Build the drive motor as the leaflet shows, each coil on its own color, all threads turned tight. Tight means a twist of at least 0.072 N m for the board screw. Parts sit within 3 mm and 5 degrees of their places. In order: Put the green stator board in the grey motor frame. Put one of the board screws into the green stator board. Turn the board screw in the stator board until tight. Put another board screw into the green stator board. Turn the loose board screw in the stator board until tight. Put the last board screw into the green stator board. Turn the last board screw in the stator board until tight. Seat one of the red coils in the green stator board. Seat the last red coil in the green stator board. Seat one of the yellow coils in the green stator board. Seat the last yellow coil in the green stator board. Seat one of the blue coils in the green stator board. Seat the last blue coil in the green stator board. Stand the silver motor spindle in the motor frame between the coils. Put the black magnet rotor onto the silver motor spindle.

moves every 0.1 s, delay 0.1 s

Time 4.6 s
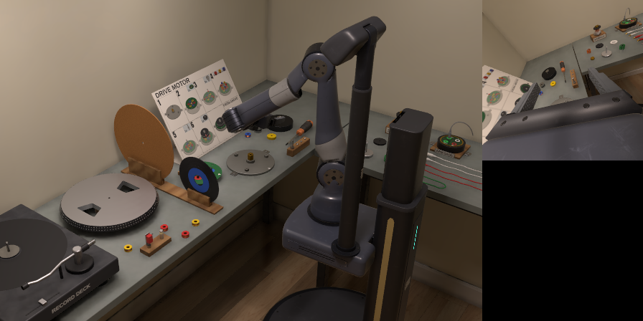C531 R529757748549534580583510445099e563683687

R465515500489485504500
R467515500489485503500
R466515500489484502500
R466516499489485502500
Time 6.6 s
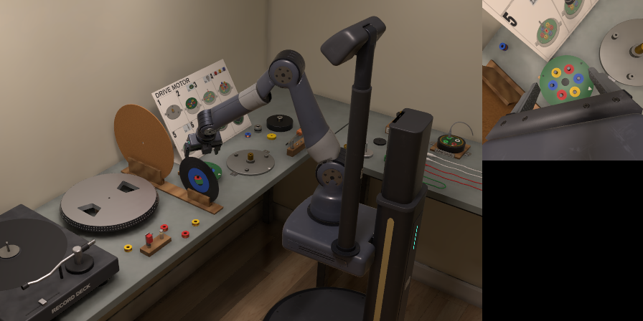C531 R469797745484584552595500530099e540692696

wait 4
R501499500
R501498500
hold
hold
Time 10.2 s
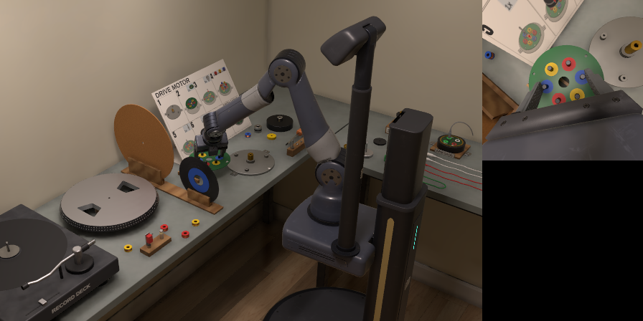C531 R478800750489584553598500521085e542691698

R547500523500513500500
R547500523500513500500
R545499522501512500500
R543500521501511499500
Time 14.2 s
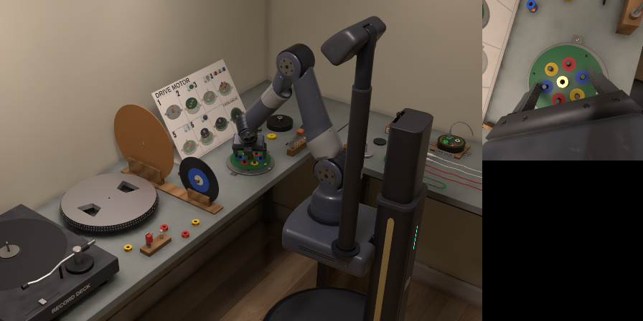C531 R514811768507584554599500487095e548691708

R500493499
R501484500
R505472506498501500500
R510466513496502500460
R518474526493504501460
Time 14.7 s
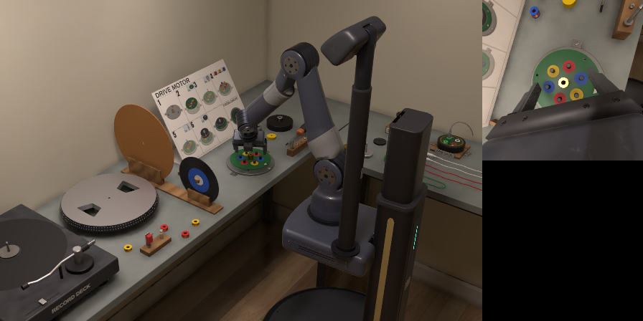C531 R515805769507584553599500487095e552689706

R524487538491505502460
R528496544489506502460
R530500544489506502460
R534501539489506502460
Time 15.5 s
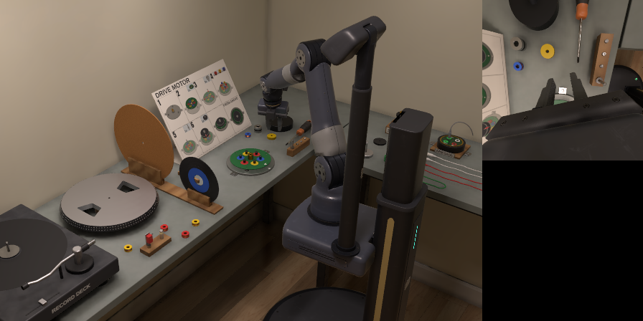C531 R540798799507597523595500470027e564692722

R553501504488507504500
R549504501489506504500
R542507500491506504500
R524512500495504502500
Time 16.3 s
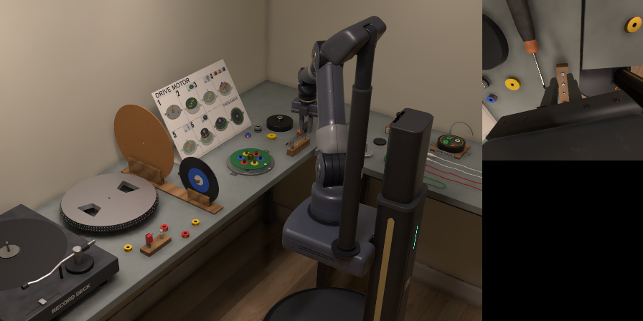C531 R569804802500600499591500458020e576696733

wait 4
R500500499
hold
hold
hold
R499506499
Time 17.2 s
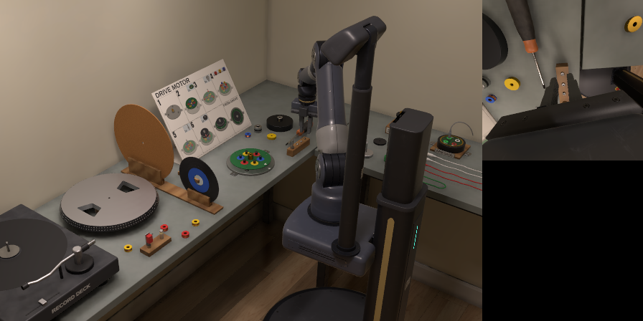C531 R568804802500600500591500458020e576696733

R499512499
R500514499
R500513499
R500510500
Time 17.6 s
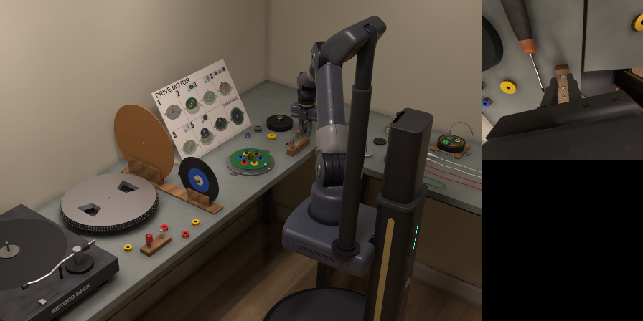C531 R568808801500600499591500458020e575697735

R500508499
R500505499
hold
hold
R500501500500500500480
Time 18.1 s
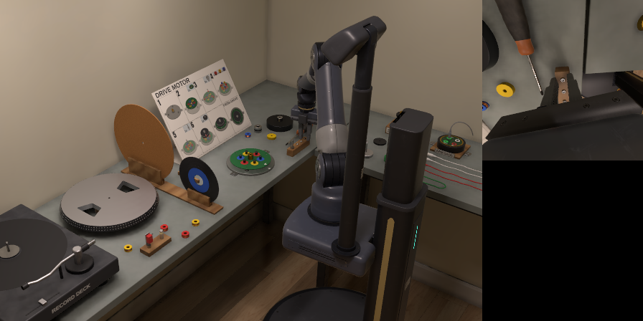C531 R568811801500600500591500458020e575699737

hold
R501501499
hold
hold
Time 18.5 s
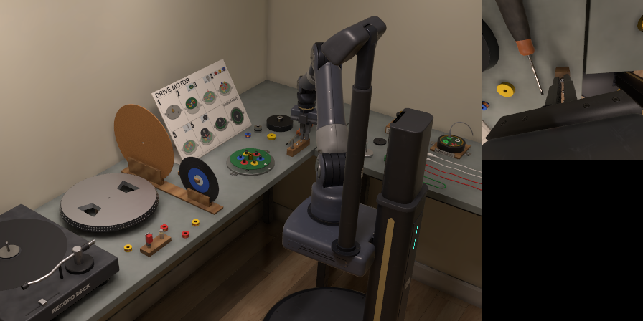C531 R568811801500600500591500458008e575699737

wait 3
R501494499
R499486499
R492474498500498500500
R483467495500495500500
R467474490500490500500
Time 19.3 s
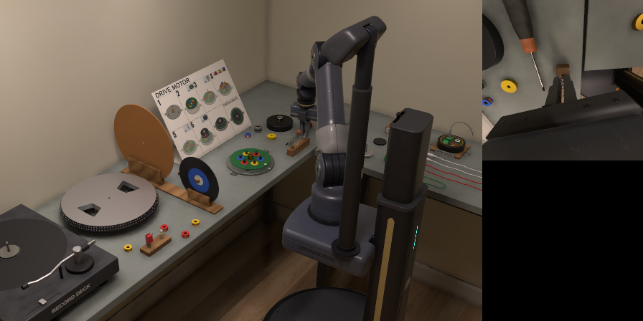C531 R567806801500600500591500458008e575697734

R455489487500487500500
R448496484500486500500
R448498481500485500500
R452500476500485501500
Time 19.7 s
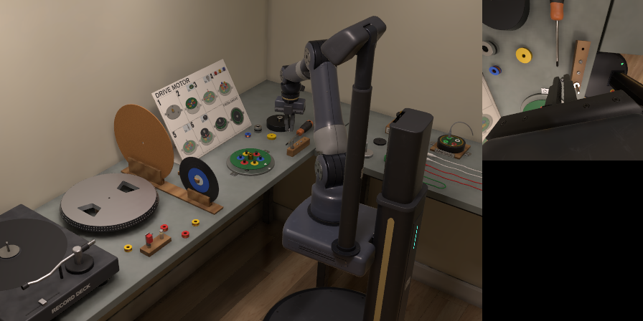C531 R549799796500600500597500475008e568694728

R456500471500486501500
R460500464500486500500
R464500458499486500500
R470500454499487501500
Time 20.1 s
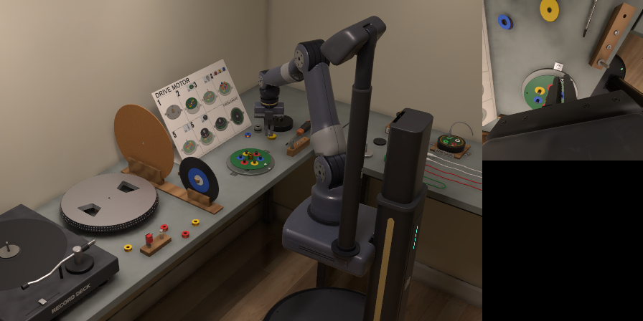C531 R530799784501600500600499496008e561692722

R473499453500488501500
R475499453500488501500
R477500455499489500500
R482503463499491500500
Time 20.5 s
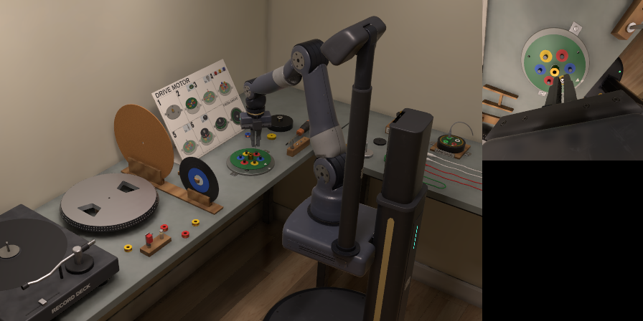C531 R517799764500600501599500515008e559688711

R487507472499494500500
R492515482499496501500
R494521488500497501500
R497520495
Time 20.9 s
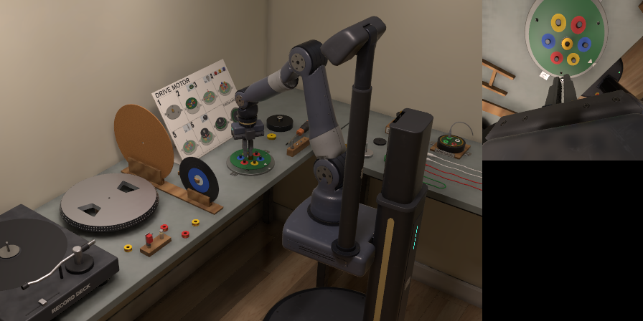C531 R511802751500600500597500526008e556688707

R499516499
R501509500500500500500
hold
hold
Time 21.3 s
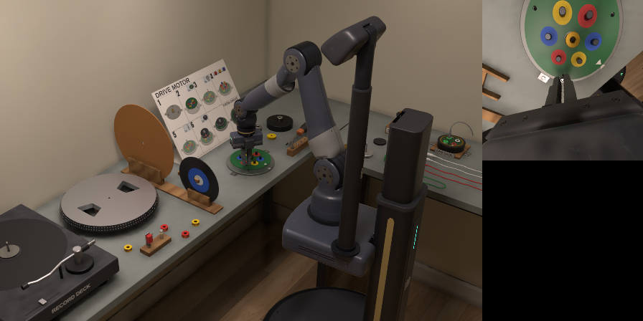C531 R510809750500600500596500527008e553690710

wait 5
R501500501
hold
hold
hold
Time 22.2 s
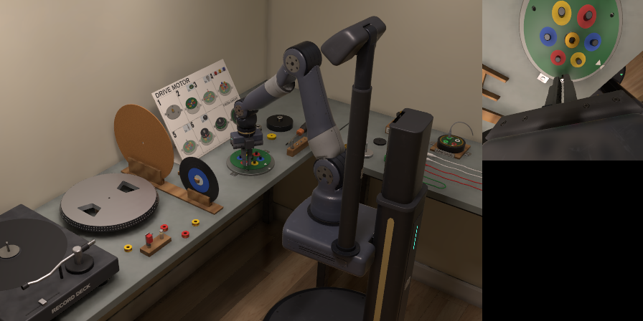C531 R510809750500600500596500527008e553690710

R501500500
R501502501
R501504501
R501505501
R501504500
R501504500
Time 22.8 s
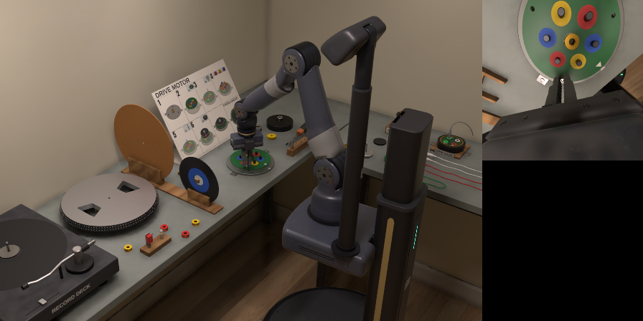C531 R510811750500600500596500527008e552690711

R500504500
R500504500
R500500500
hold
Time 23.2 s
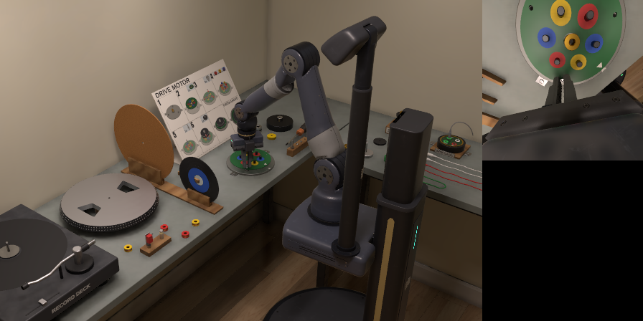C531 R511812750500600500596500527008e551691711

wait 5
R501502499
hold
R502502499
R502502500
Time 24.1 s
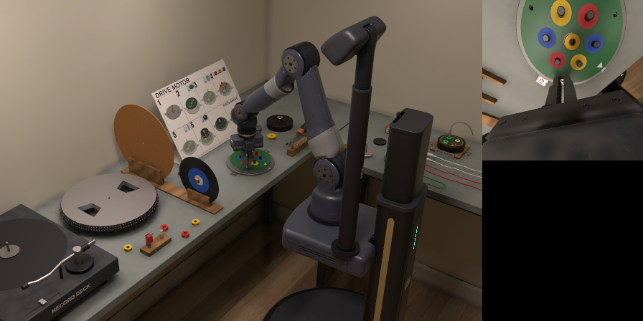C531 R510812750500600500596500527008e552691711

hold
R502502502
R501502502
hold
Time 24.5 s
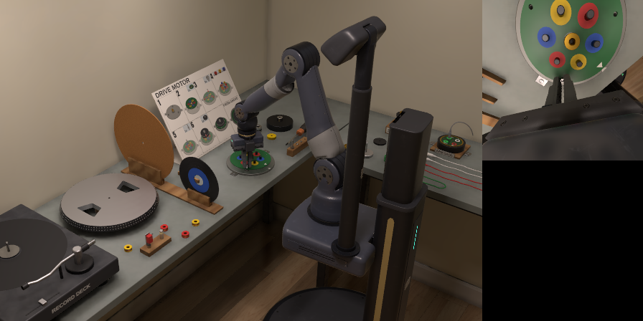C531 R511812750500600500596500527008e552691711

R500502501
hold
R500502500
hold
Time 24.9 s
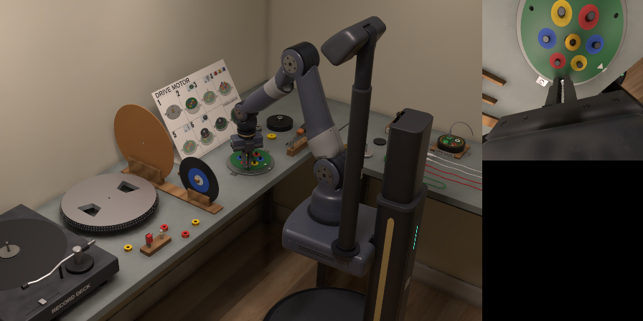C531 R510813751500600500596500527008e551691712

R501500500
hold
hold
R502500500500516500500
R502500500500533500500
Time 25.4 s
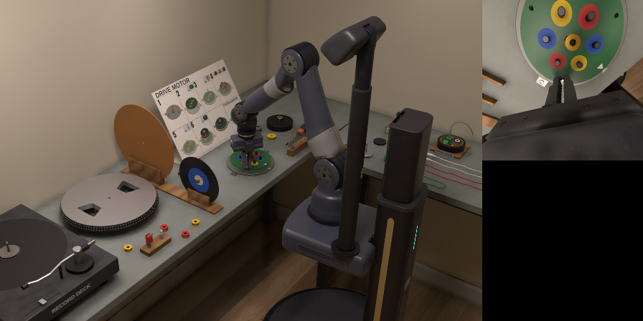C531 R510813751500600500597500524008e551691712

R501500500500544500500
R501500500500551500500
R501500500500554500500
R501500500500555500500
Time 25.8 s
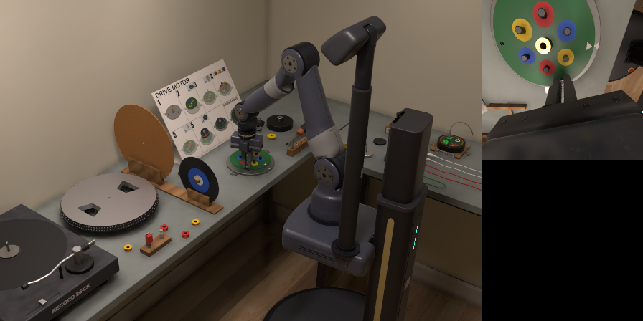C531 R511813751500600500590500457008e552691712

R501500500500554500500
R500500500500556500500
R500500500500554500500
R500500501500554500500
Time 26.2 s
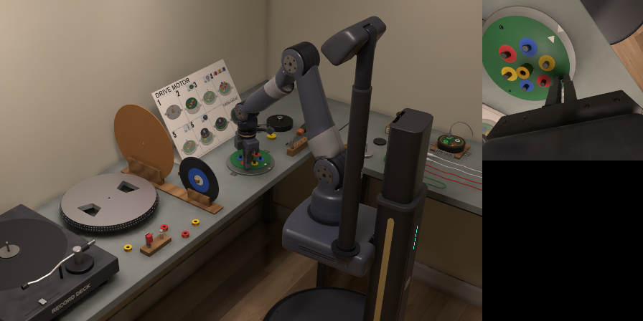C531 R511813750500600500530500405008e552691712

R500500501500555500500
R500500501500556500500
R500500501501554500500
R500500501501555500500
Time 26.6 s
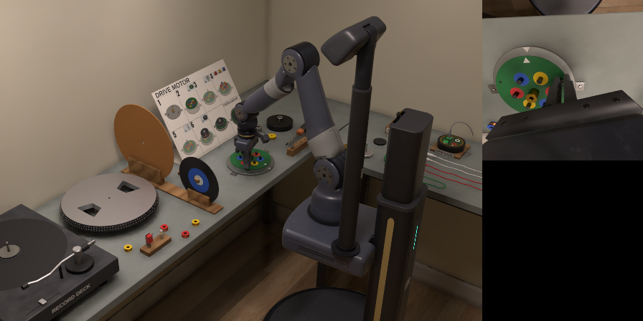C531 R511813750500600499451499413008e551691712

R500500502500555500500
R500500502500554500500
R501500502501555500500
R501500502501555500500
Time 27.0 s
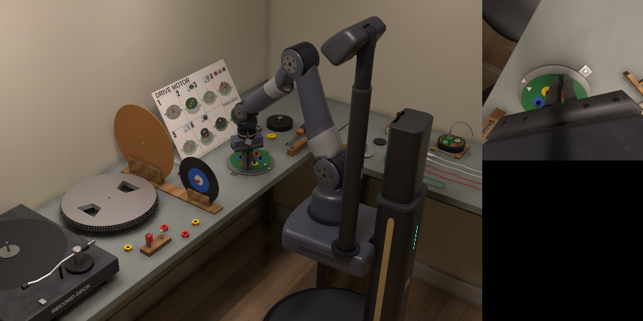C531 R511813750500600499403500475008e551691712

R501500502501555500500
R501500502501554499500
R501500502501555499500
R502500502501555500500
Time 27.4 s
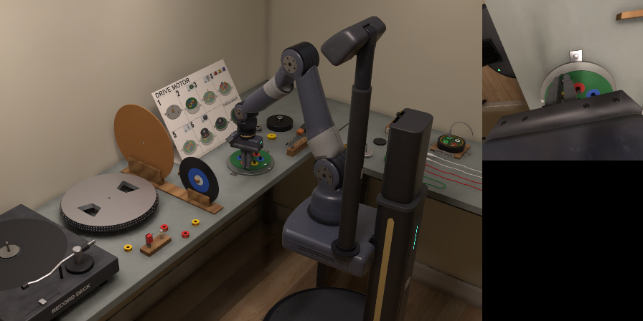C531 R510813750500600499416500554008e551691712

R502500502501555500500
R502500502501556499500
R502500502501555499500
R502500501501553500500
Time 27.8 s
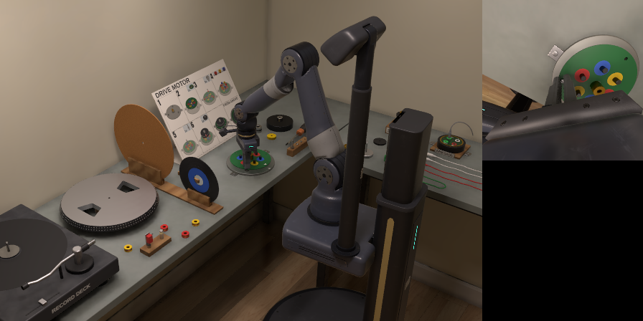C531 R510813750500600499482501598008e551691712

R502500501501548500500
R502500501500540499510
R502500501500523499509
hold
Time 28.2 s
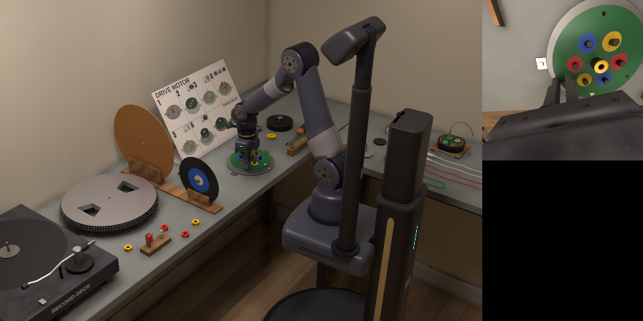C531 R510813750500600500541500591013e551691712

R501502500500500500500
R501504500500498500500
hold
R501503499
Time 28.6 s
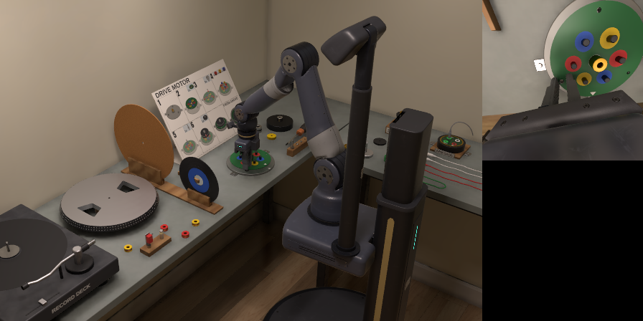C531 R511813751500600500546500589017e551691712

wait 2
R501500499500499500500
R500498499500495500500
R500497500500483500500
R500498500500469500500
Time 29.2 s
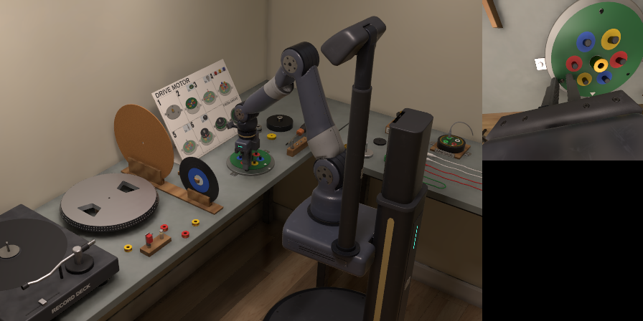C531 R511813750500600500541500591017e551691712

R501499500500457500500
R501500500500451500500
R501500500499448500500
R500500500499446500500
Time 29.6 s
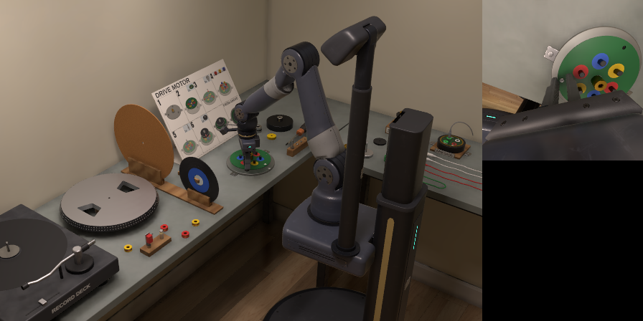C531 R511813751500600500477500597017e551691712

R500499500500448500500
R501499500500447500500
R501500500500447500500
R500500500500447500500
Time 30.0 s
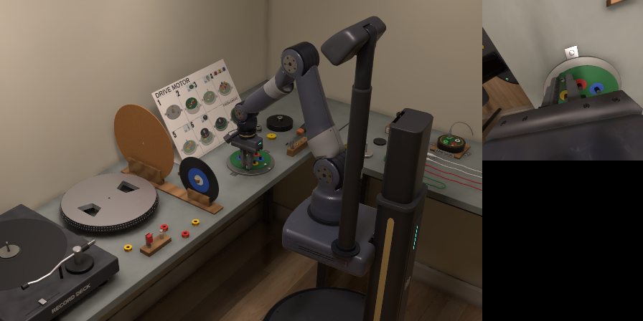C531 R511813751500600500415500552017e551691712

R500500500500446500500
R501499500499446500500
R501499500499447500500
R500500500500448500500
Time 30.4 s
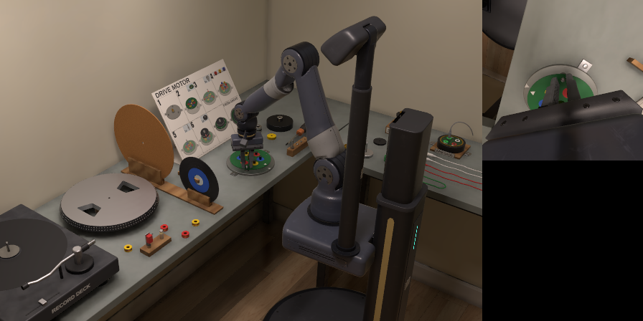C531 R511813751500600500403500475017e551691712

R500500500500447500500
R501500499500446500500
R501500500500447500500
R501499500500447500500
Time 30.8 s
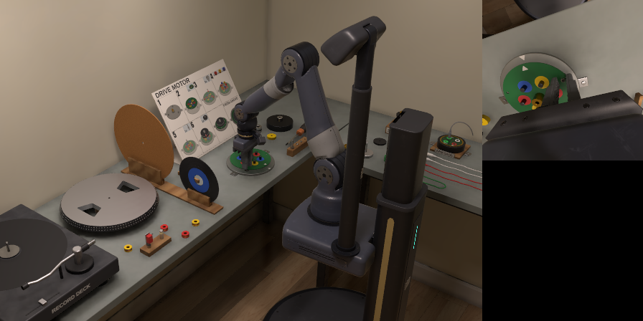C531 R511813750500600500449500414017e551691712

R500499500499447500500
R501500500499447500500
R501500500500446500500
R501500500500447500500
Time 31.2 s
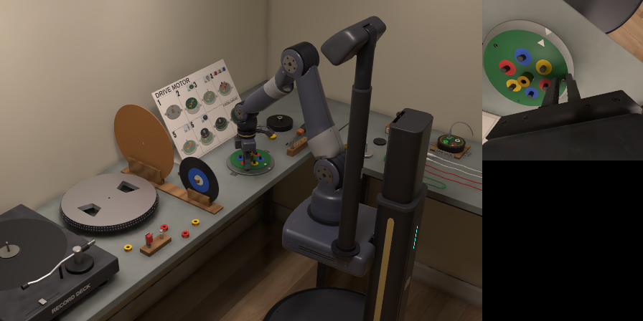C531 R511813751500600500525500403017e551691712

R500499500500447500500
R500499500500447500500
R500499499500446500500
R501500500500447500500
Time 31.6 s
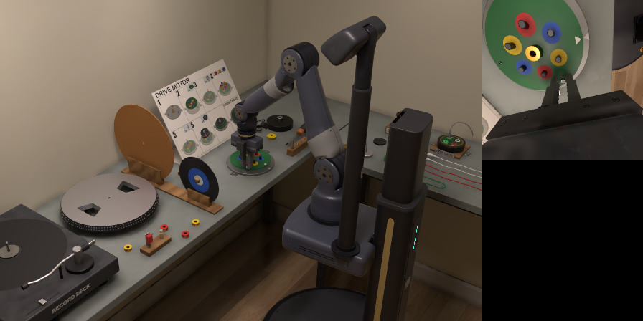C531 R511813751500600500587500450017e551691712

R501500500499447500500
R501500500499448500500
R500500500500453501500
R500500500500462501483
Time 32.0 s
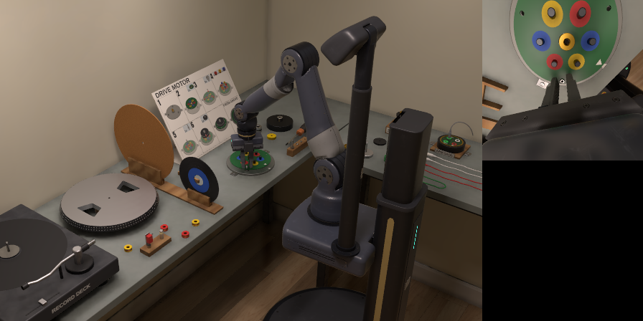C531 R511813751500600500597500525017e551691712

R501499500500477500500
R501499500500493500500
R502499500500512500500
R502499500500530500500
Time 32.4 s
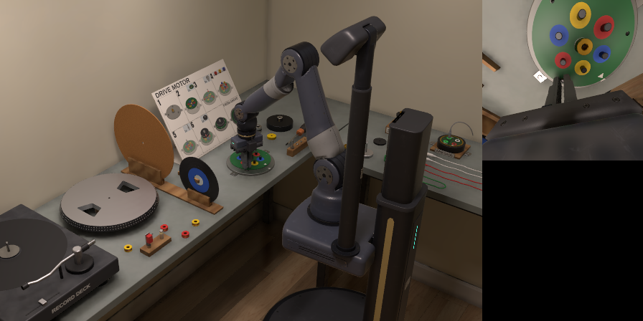C531 R510813750500600500587500549008e551691712

R502499500500543500500
R501499500500551499500
R501499500500555499500
R501499500500554500500
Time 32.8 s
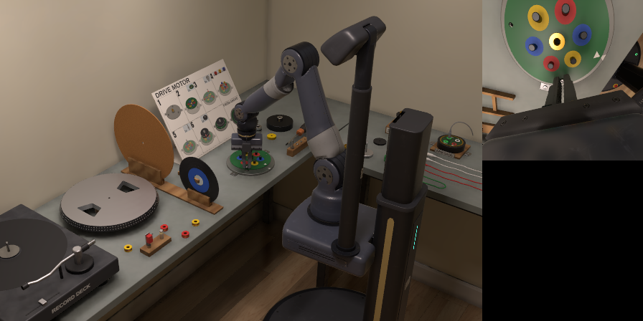C531 R510813750500600500599500485008e551691712

R501499500501553500500
R501499500501554500500
R501499500500554500500
R501499500500553500500
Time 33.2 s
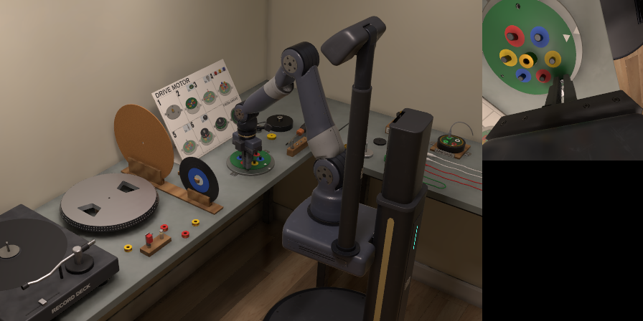C531 R511813750500600500558500419008e551691712

R500499501500553500500
R500499501500553500500
R500499501500554500500
R500499501501554500500
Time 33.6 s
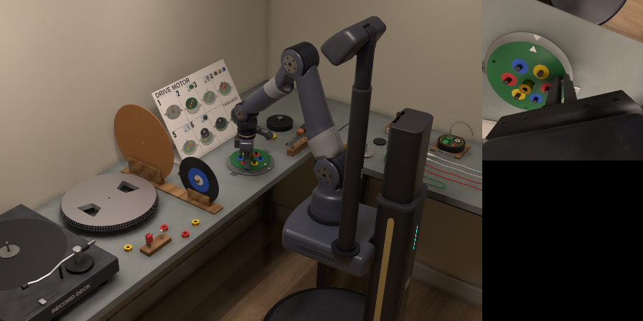C531 R511813750500600499483499402008e551691712

R500499501501553500500
R500499501501553500500
R500499502501553500500
R501499502501554500500
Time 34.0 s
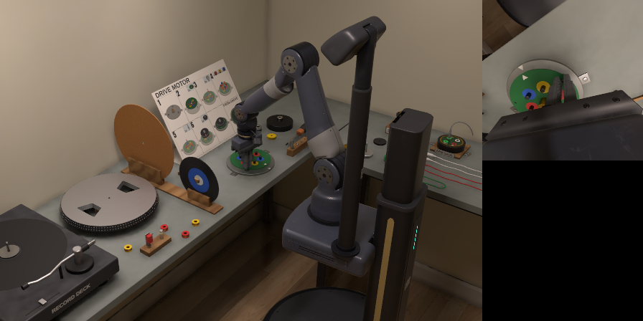C531 R511813750500600499418500443008e551691712

R501499502501554500500
R501499502501553500500
R501499502501554500500
R501499502501553500500
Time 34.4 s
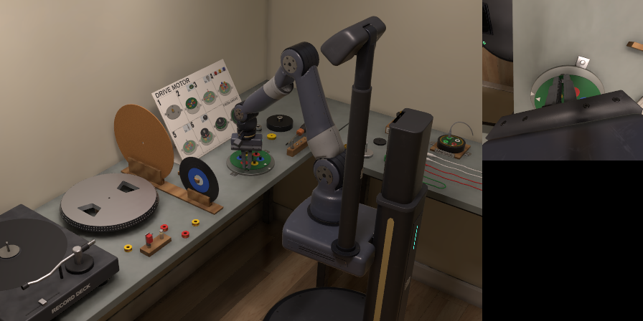C531 R510813750500600499402500520008e551691712

R501499502501552500500
R502499502501554500500
R502499502501553500500
R502499502501553499500
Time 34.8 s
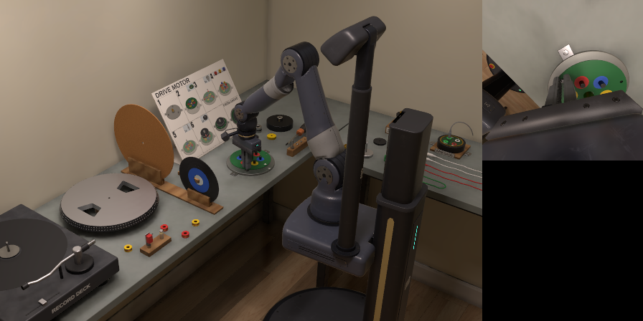C531 R510813750499600499446500584008e551691712

R502499501501553499500
R502499501501553499500
R502499501500547500500
R502499501500539500500
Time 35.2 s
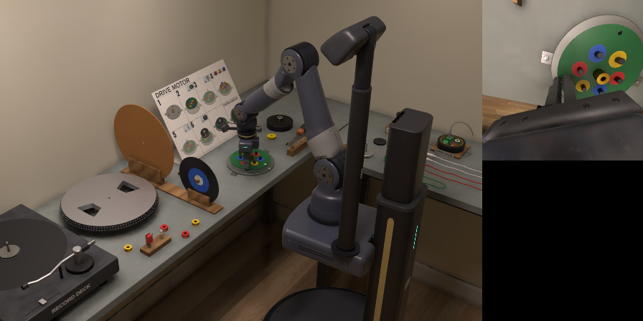C531 R510813750500600500519500598008e551691712

R502499501501523500500
hold
R502499501500501499500
hold
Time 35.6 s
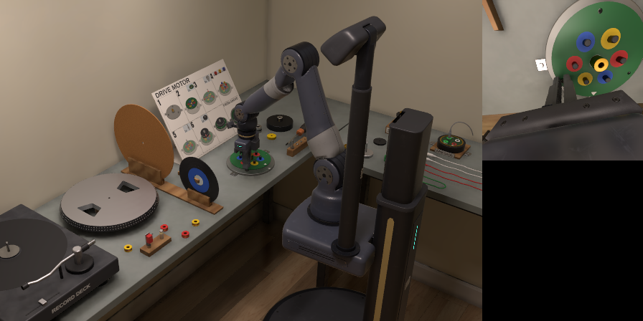C531 R510813750499600500546500589008e551691712

hold
R501499500500500500500
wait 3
R502499500500498500510
R502499501501494500509
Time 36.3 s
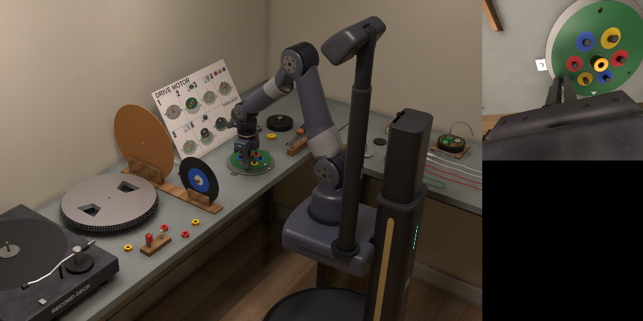C531 R510813750500600499547501588008e551691712

R502499501501482500500
R501500500500468500500
R500500499500455500500
R500500500500447500500
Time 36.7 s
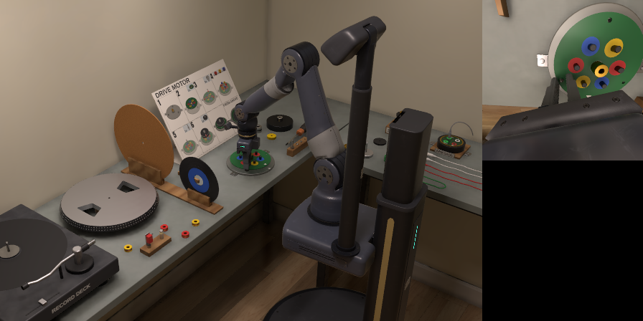C531 R511813751500600500529500596017e551691712

R500499500500445500500
R501499500499444500500
R501499500499443500500
R501500500500443500500
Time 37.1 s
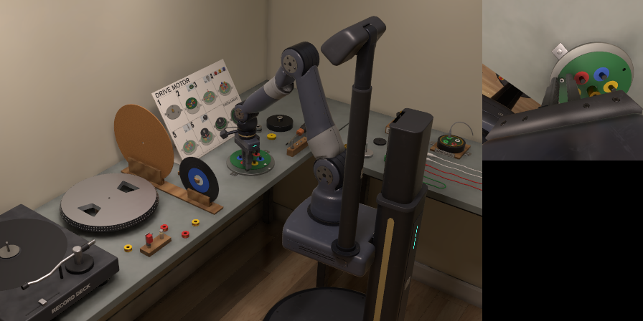C531 R511813751500600500445500584017e551691712

R500500500500444500500
R500500499500444500500
R500500500500444500500
R501499500500445500500
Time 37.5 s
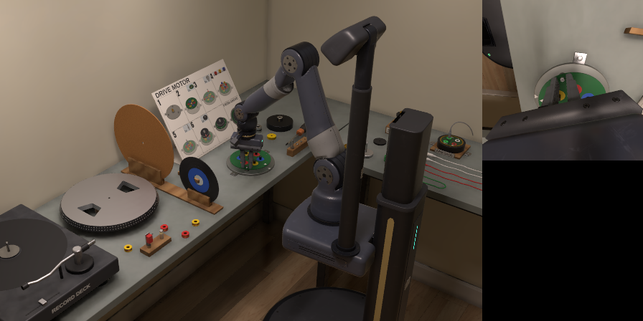C531 R511813751500600500403500525017e551691712

R501499500499443500500
R501500500499444500500
R500500500500444500500
R500499500500445500500
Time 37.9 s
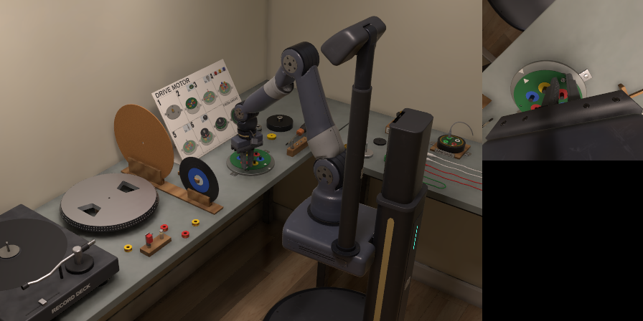C531 R511813751500600500423500436017e551691712

R501499500500443500500
R501500500500443500500
R501500500500444500500
R500500500500445500500
